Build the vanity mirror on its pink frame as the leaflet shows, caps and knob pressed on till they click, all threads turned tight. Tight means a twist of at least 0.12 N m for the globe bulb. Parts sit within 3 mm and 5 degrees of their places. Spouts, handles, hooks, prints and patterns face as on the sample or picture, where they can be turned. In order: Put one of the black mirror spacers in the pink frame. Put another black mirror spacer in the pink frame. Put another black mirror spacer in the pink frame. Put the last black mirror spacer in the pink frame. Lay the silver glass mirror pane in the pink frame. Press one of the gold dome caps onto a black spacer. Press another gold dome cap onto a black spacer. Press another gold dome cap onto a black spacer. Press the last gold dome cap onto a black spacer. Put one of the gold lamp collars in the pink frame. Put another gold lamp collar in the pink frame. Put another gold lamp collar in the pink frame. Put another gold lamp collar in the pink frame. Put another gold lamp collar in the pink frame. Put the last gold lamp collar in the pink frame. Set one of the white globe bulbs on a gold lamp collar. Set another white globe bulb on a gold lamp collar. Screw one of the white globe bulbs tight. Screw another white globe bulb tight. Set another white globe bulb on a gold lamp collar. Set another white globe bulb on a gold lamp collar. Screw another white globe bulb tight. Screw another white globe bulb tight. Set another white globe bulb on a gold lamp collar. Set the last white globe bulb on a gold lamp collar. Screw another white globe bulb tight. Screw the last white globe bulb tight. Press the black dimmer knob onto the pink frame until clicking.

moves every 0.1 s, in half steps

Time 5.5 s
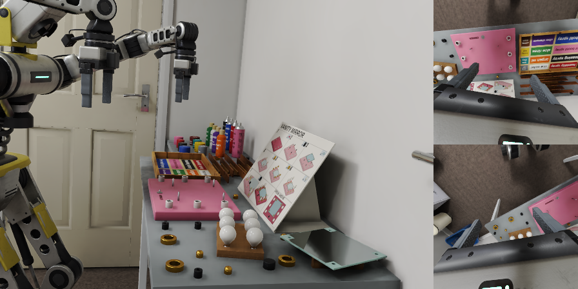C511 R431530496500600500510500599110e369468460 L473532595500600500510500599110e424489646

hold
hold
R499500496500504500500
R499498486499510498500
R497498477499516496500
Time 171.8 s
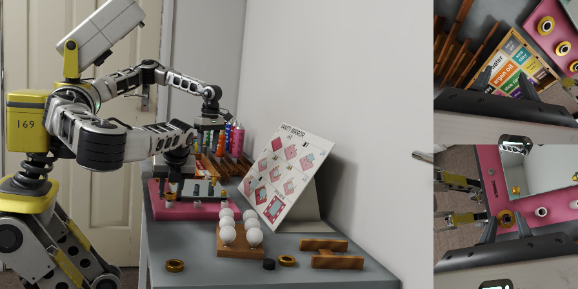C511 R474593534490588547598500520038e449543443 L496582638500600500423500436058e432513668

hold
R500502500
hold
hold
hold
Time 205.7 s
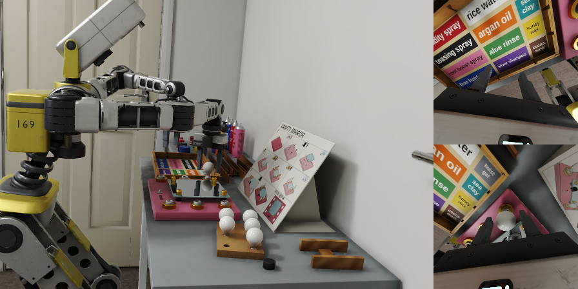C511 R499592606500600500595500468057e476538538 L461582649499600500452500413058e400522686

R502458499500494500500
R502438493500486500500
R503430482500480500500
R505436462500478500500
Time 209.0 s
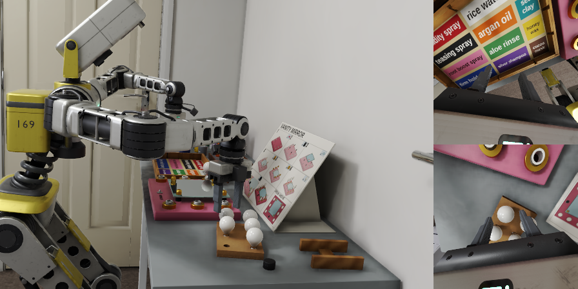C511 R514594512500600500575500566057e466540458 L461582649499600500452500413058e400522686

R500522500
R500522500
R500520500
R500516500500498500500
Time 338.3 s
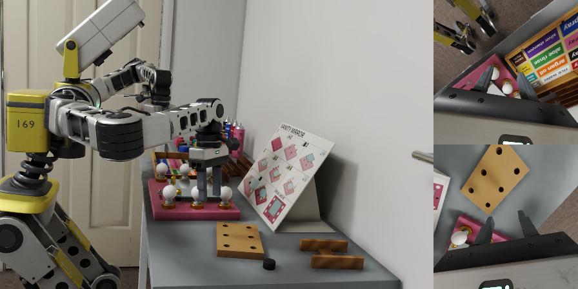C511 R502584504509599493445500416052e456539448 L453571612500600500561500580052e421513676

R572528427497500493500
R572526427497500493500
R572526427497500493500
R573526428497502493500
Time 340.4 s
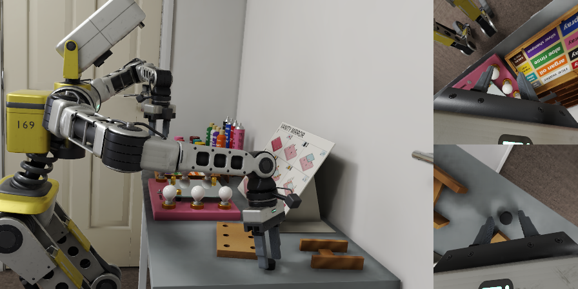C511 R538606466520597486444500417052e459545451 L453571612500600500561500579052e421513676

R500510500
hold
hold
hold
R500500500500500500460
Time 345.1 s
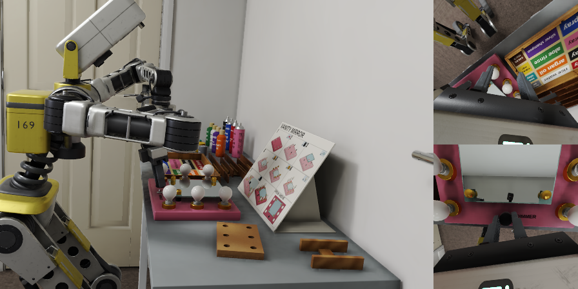C511 R463596565522597511544500410025e482542493 L453571612500600500561500579052e421514676

R500502500
hold
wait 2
R500502500
R502506499
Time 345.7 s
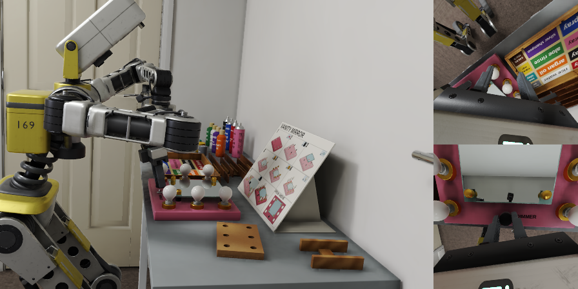C511 R463596565522597511544500410025e482543493 L453571612500600500561500579052e421514676

R502510499
R500512500
R500510500
R500508500
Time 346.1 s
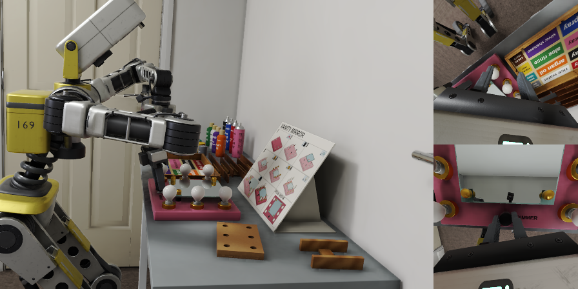C511 R463598565522597511544500410025e482544493 L453571612500600500561500579052e421514676

R500508500
R500512500
R500512500
R500516500
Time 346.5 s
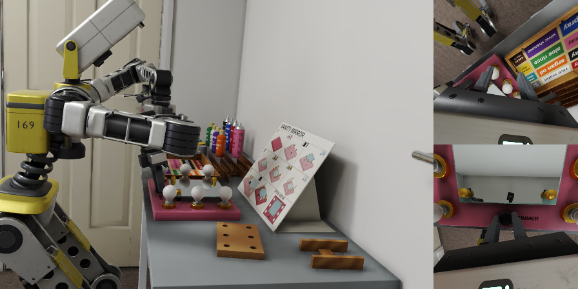C511 R463600565522597511544500410025e482545493 L453571612500600500561500579052e421513676

R503522500
R503530500
R503534500
R503536500
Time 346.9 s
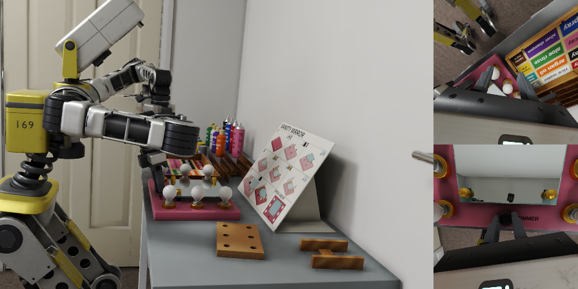C511 R463600565523597512544500410025e482545493 L453571611500600500561500579052e421513676

R503536500
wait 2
R503522500
R503510500
R502502499
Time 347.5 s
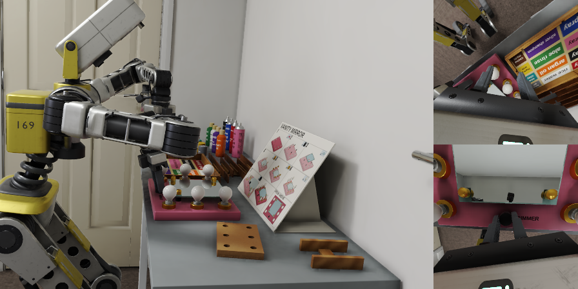C511 R463600565522597511544500410025e482545493 L453572612500600500561500579052e421514676

R502496499
L500500500
hold
hold
R500496500498500501520
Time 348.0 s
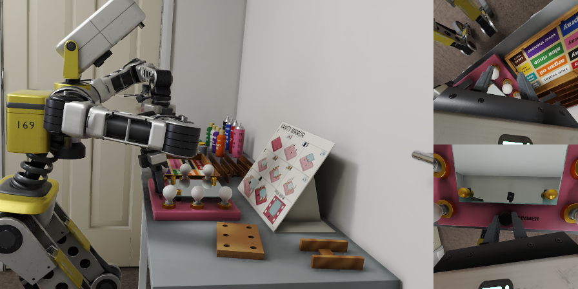C511 R463600565522597512544501410025e482545493 L453571612500600500561500579052e421514676

hold
R500496500
hold
hold
hold
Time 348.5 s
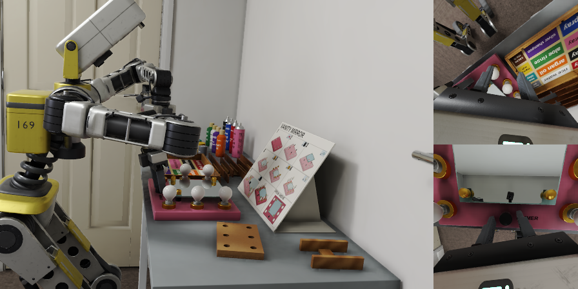C511 R463599565522597511544500410045e482545493 L453571612500600500561500579052e421514676

R502482499
R502462496
R502448486
R506438475
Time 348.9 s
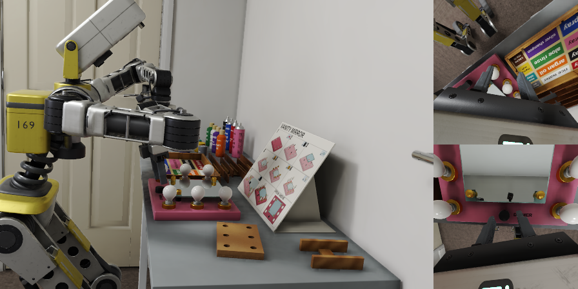C511 R464592563522597511544500410045e482541492 L453571612500600500561500579052e421514676

R508424462
R509412454e484446449
R510414456e481446448
R510424461
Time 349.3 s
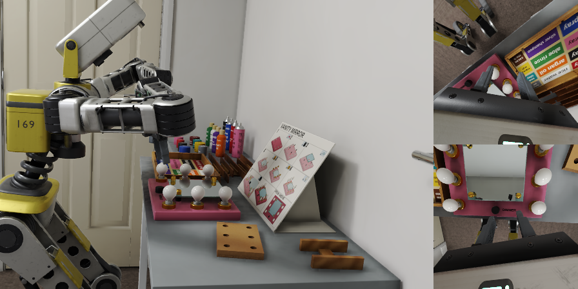C511 R466572553522597511544500410045e479530481 L453571612500600500561500579052e421513676

R506446472
R503466482
R502484490
hold
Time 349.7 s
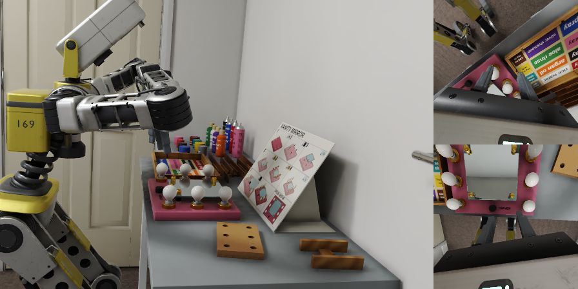C511 R466566550522597511544500410045e476527476 L453571612500600500561500579052e421513676

R500500500
hold
hold
hold
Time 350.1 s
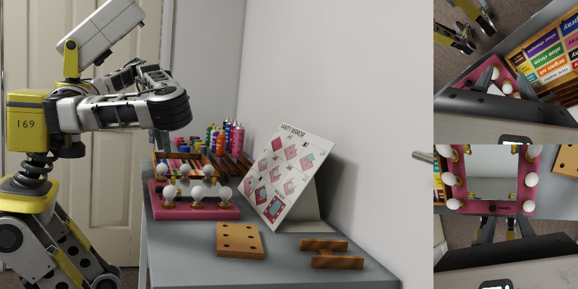C511 R466566550522597511544500410045e476526476 L453571612500600500561500579052e421513676

hold
hold
hold
hold
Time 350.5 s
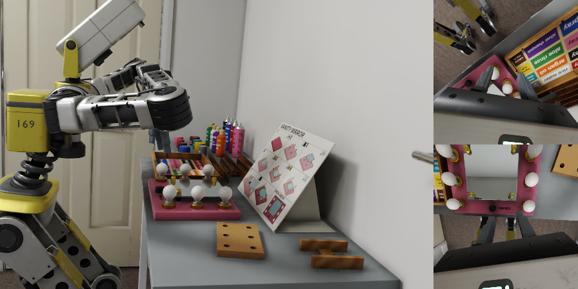C511 R466566550522597511544500410045e476526476 L453571612500600500561500579052e421513676

done
